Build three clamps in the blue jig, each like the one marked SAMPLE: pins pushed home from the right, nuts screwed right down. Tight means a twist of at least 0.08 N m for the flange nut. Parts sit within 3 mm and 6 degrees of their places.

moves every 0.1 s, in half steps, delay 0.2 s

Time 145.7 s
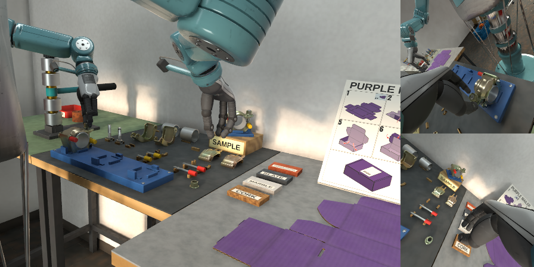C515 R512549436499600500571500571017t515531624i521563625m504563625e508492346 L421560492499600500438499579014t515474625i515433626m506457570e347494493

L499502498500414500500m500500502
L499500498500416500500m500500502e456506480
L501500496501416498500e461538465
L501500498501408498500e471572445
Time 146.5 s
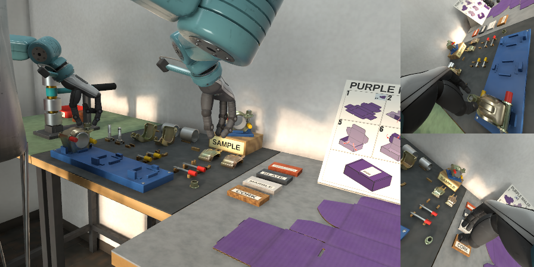C515 R512549436499600500571500571017t515531624i521563625m504563625e508492346 L421559491500600499410499457014t515474625i515433626m506457574e326503482

L500500500501382502500
L501502498501392502500
L501504498501406502500e593542454
L501506498499426502500
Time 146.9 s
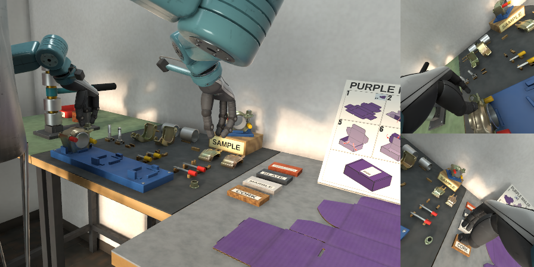C515 R512549436499600500571500571017t515531624i521563625m504563625e508492346 L421559492501600499463499407014t515474625i515433626m506457574e338521468

L501506496499446504500
L501504496499466502500
hold
L500500500
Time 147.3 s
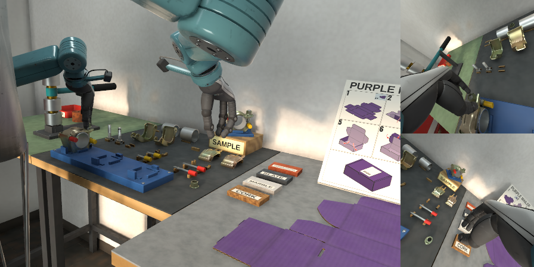C515 R512549436499600500571500571017t515531624i521563625m504563625e508492346 L421560491500600499521499402014t515474625i515433626m506457574e354528460

L500500500499500502500
hold
hold
L500502500500496500500
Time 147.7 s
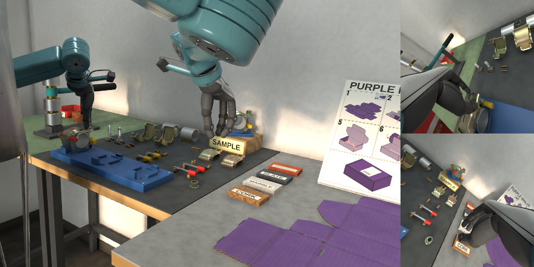C515 R512549436499600500571500571017t515531624i521563625m504563625e508492346 L421560491500600499525499403014t515474625i515433626m506457574e356528459

L500502500500492500500
hold
hold
hold
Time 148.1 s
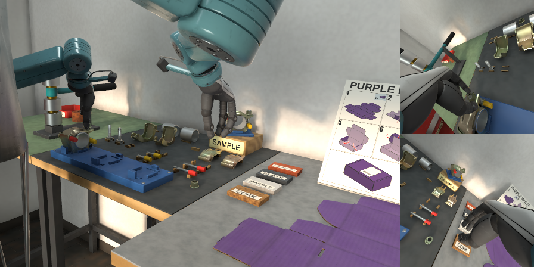C515 R512549436499600500571500571017t515531624i521563625m504563625e508492346 L421561491500600499528499404014t515474625i515433626m506457574e357529459

hold
hold
L499502502
hold
hold
L498500499
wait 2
Lt500494500i500505500
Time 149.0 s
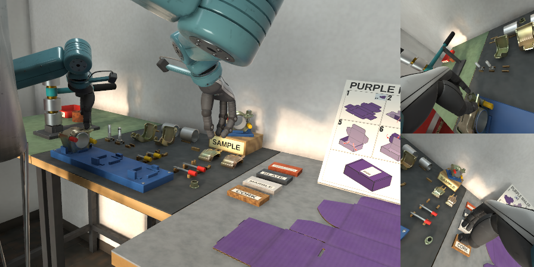C515 R512549436499600500571500571017t515531624i521563625m504563625e508492346 L421561491500600499528499404014t515474625i515433626m506457574e357529459

hold
Li500505500
Lt500495500i500506500
Lt500495500i500506500
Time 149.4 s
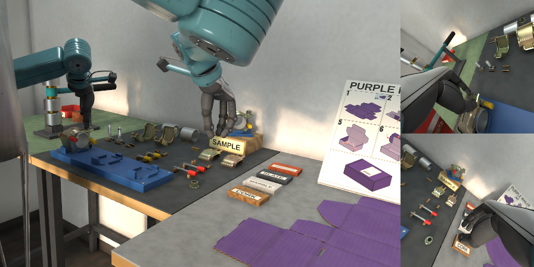C515 R512549436499600500571500571017t515531624i521563625m504563625e508492346 L421561491500600499528499404007t515469625i516437626m506457574e357529459

Lt500499499i500502499
Lt501493497i501507497m500500499
Lt501487495i502512495m500500497
Lt502484495i503515495
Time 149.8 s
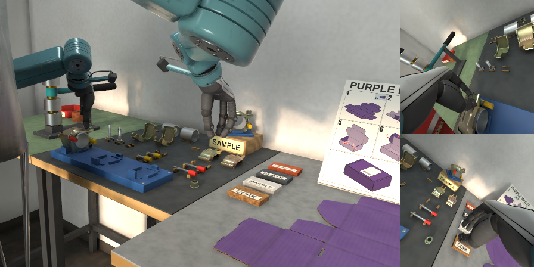C515 R512549436499600500571500571017t515531624i521563625m504563625e508492346 L421561491500600499528499404005t515468625i515439626m506457574e357529459

Lm500500497
L500498500500508500500m500500497
L500500500502522499500m500500497
L500500500502540499500m500500497
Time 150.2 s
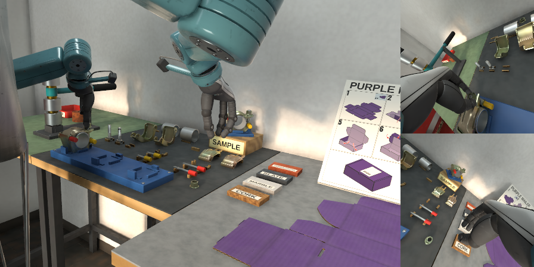C515 R512549436499600500571500571017t515531624i521563625m504563625e508492346 L421561491500600499528499404003t515467624i517440625m506457570e357529459

L500500500500558500500
L500500500500576500500m500500497e425468543
L500500500500592500500
L498500499498602499500
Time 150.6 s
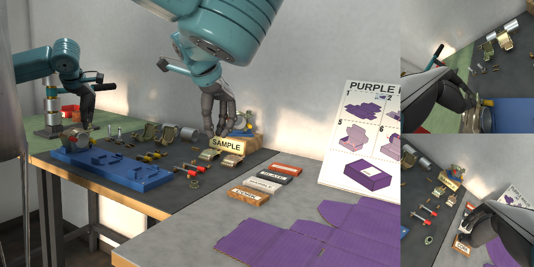C515 R512549436499600500571500571017t515531624i521563625m504563625e508492346 L421561491500600500501500400003t516467624i517440625m506456567e349527462

L498500499498606499500m500499498
L500498500498608499500
L500500500498608499500
L500500500498604499500
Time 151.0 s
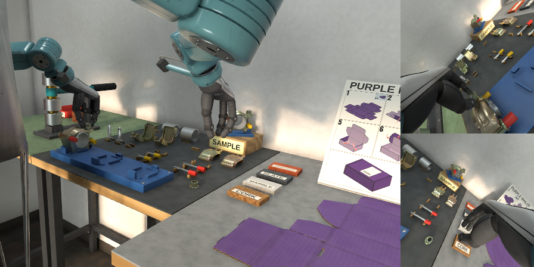C515 R512549436499600500571500571017t515531624i521563625m504563625e508492346 L421561491499600501428500430003t516467624i517440625m507456565e331515473

L500500500498596499500e503418561
L499500502498590499500e522422559
L498500506500584500500
L498500506500582500500
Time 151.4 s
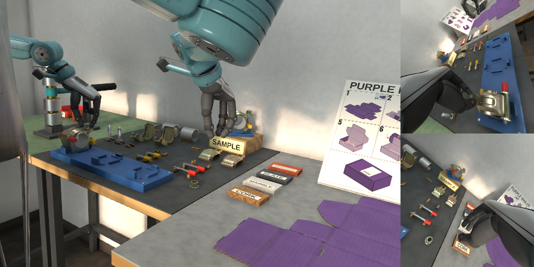C515 R512549436499600500571500571017t515531624i521563625m504563625e508492346 L421561491499600501400499497004t516467624i517440625m507455564e326498485

L499498502498588499500
L500498500498598499500
L502500499500606500500e588512512
L502500499500608500500
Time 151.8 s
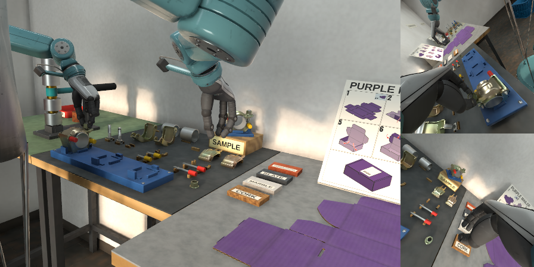C515 R512549436499600500571500571017t515531624i521563625m504563625e508492346 L420561492500600500417500556003t516466624i517440625m507455564e334493491

L502498501502608501500
L500498500502608501500
L500498500501608502500e601486499
L500500500501608502500
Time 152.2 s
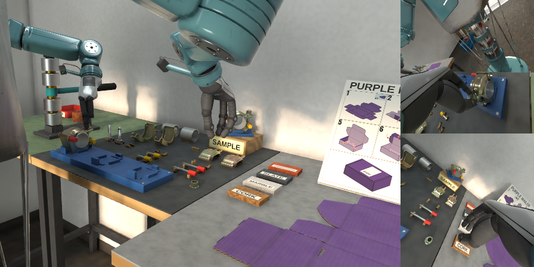C515 R512549436499600500571500571017t515531624i521563625m504563625e508492346 L421561491501600500471500596003t516466624i517440625m507455564e353495493

L500498500502600501500
L500498500500586500500
L500498500500568500500e541488494
L500500500502550501500
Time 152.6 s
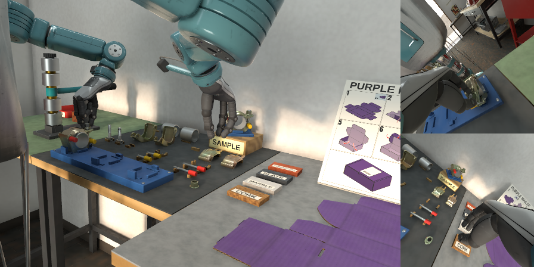C515 R513549436499600500571500571017t515531624i521563625m504563625e508492346 L421561491501600500553500585004t516466624i517440625m507455564e372493492

L500500500502530501500
L500498500500514500500
hold
hold
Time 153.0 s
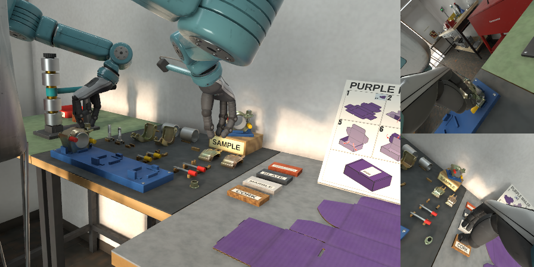C515 R512549436499600500571500571017t515531624i521563625m504563625e508492346 L421561491500600500577500564004t516466624i517440625m507455564e378491491

hold
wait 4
L500496500500494500500t501493498i501508498m500500499
L500494500500486500500t500499500i500501500m500500501
L500492500500476500500t500501500i500499500m500500501
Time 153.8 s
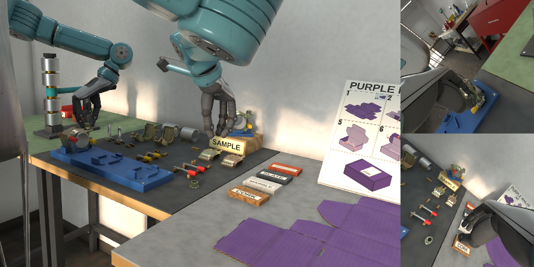C515 R512549436499600500571500571017t515531624i521563625m504563625e508492346 L421561491500600500577500564004t516466624i517440625m507455564e378491491

L500494500500466500500t500502500i500499500m500500501
L500496500500448500500t500502500i500498500
L500498500500430500500t500503500i500497500m500500499
L500500500500410500500t500505500i499495499m500501503e437506513
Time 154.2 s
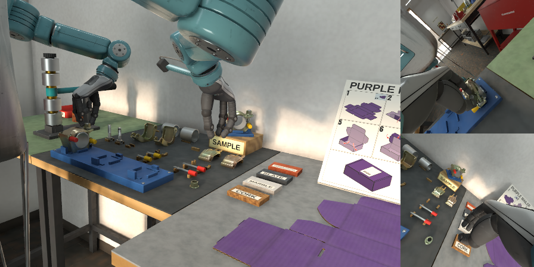C515 R512549436499600500571500571017t515531624i521563625m504563625e508492346 L421560491500600500562500578007t515469624i517438626m507455564e376492492

L500500500500396500500t500504500m500501505
L498500501500390500500m500501507
L498500501501388498500i499499500m500500503
L498500499501386498500m500500502e391492499
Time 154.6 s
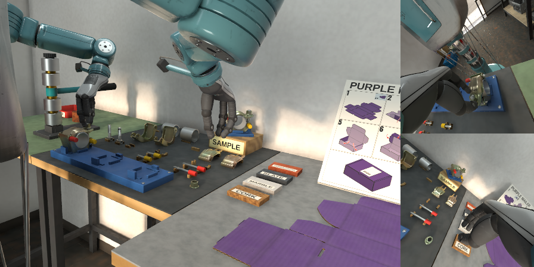C515 R512549436499600500571500571017t515531624i521563625m504563625e508492346 L421560491500600501509499600012t515473624i516434625m507456567e364493494

L498500499499388498500m500500502
L500500500499396498500
L500502500501404498500m500500502
L499502498501410498500m500500502
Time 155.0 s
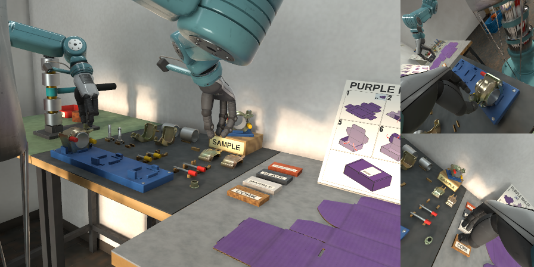C515 R512549436499600500571500571017t515531624i521563625m504563625e508492346 L420560492499600501426499568014t515473624i515432625m507457571e342492494

L499500496499414498500e453504482
L501498496499416498500e462534470
L501500496498412499500e471566451
L500502500500402500500e488582443
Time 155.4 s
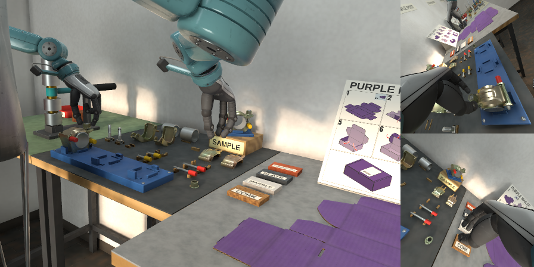C515 R512549436499600500571500571017t515531624i521563625m504563625e508492346 L420560491500600500400500510013t515473624i515432625m507457573e329490491

L499500504502394501500
L501498504502388499500
L501500502502384499500
L500502500500384500500
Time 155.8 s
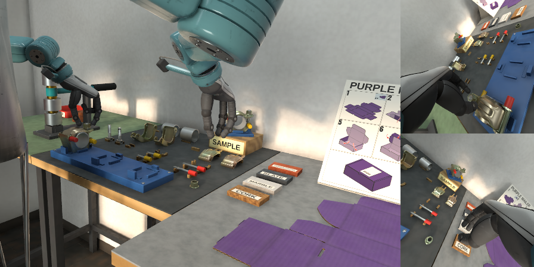C515 R512549436499600500571500571017t515531624i521563625m504563625e508492346 L420560491500600500418500442013t515473624i515432625m507457573e326505480

L500502500499394502500
L501504498499410502500
L501506498501430502500
L501506496501448504500
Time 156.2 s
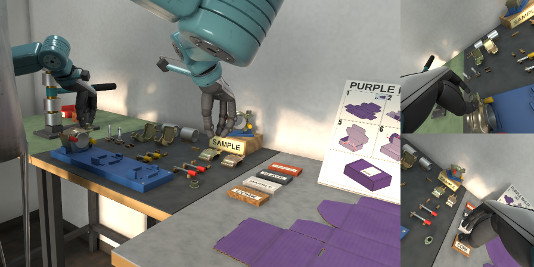C515 R512549436499600500571500571017t515531624i521563625m504563625e508492346 L420560492501600500484500401013t515473624i515432625m507457573e341523467

L501504498499470502500e536506489
L502502499499488502500
hold
L501500498500500500500
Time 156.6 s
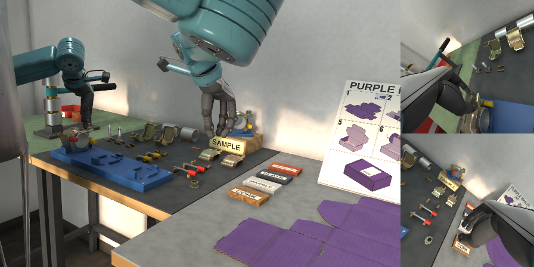C515 R513549436499600500571500571017t515531624i521563625m504563625e508492346 L420561491501600500516500401013t515473624i515432625m507457573e352528461

hold
hold
L499500502500494500500t500497500i500503500
L499500502500492500500t500495500i500504500
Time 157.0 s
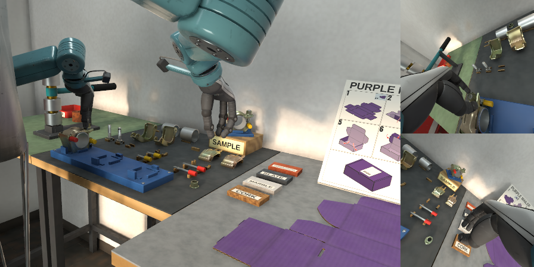C515 R512549436499600500571500571017t515531624i521563625m504563625e508492346 L420561491500600500517500401013t515473624i515432625m507457573e353527461

L500500500500508500500i500504500
L500500500500528500500t500496500i500505500
L498502501500552500500t500496500
L499502502500570500500t500496500i501505500e430470538
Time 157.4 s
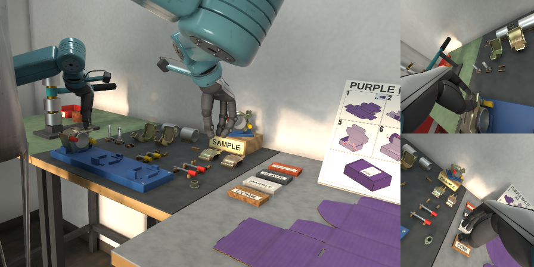C515 R513549436499600500571500571017t515531624i521563625m504563625e508492346 L421561491500600500514500401007t515469624i515436625m507457573e353527461

L499500502500588500500t500499499i501502499
L500502500500604500500t500493497i501508497m500500499
L498502499500612500500t501487495i502513495m500500497
L500500500498614499500t501485495i502515495
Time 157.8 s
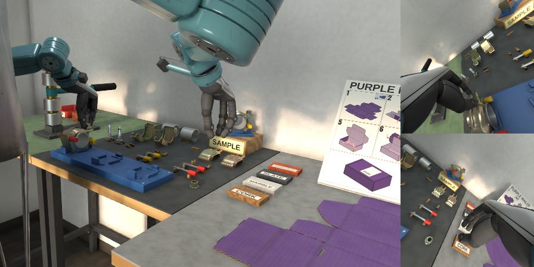C515 R512549436499600500571500571017t515531624i521563625m504563625e508492346 L420561492500600500460500408005t516468624i516438625m507457574e340522468

L500500500498612499500m500500497
L500500500498608499500m500500497e485410564
L500500500498598499500m500500497e509414562
L499500504498586499500m500500497e525426554
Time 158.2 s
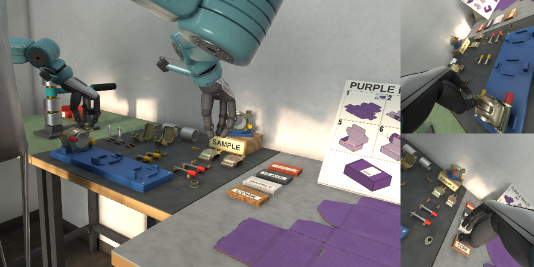C515 R512549436499600500571500571017t515531624i521563625m504563625e508492346 L420561491499600500406499466003t516467624i516440625m507457570e326505480

L498500506498580499500
L498500506500582500500m500500497
L502500501500586500500
L502500501498592499500m500500497e565510513
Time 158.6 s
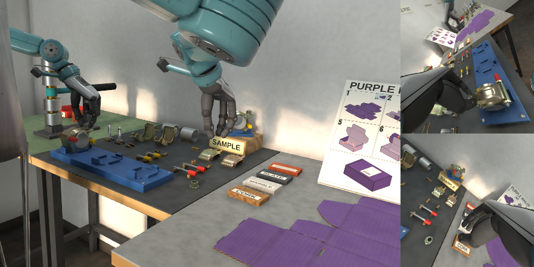C515 R512549436499600500571500571017t515531624i521563625m504563625e508492346 L420561492499600500404499528003t516467624i516440625m507457567e330491491

L500500500498602499500
L500500500501610498500
L502500499500614500500m500499499
L502500499502606501500
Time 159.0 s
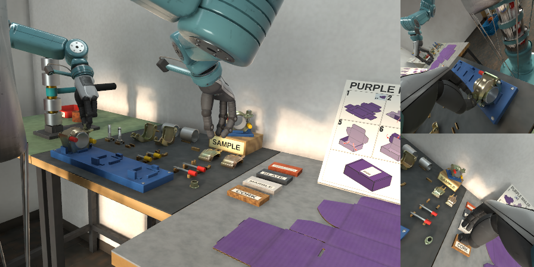C515 R512549436499600500571500571017t515531624i521563625m504563625e508492346 L420561492500600500445500583003t516467624i516440625m507457564e343493494

L502500501502590501500
L500500500502572501500e565490496
L500500500502554501500
L500500500502534501500
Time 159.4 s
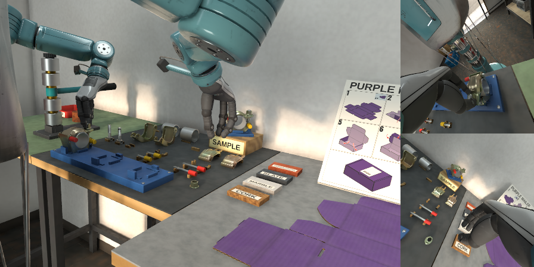C515 R513549436499600500571500571017t515531624i521563625m504563625e508492346 L421561492501600499513500599004t516467624i516440625m507456563e363494493

hold
hold
L499500502500500500500
hold
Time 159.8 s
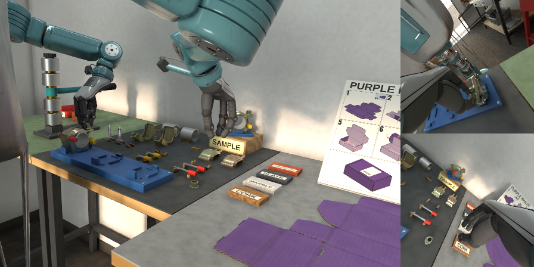C515 R512549436499600500571500571017t515531624i521563625m504563625e508492346 L421561491500600500533500594004t516467624i516440625m507456563e369493493

hold
hold
hold
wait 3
L500500500500512500500t502479492i504521492
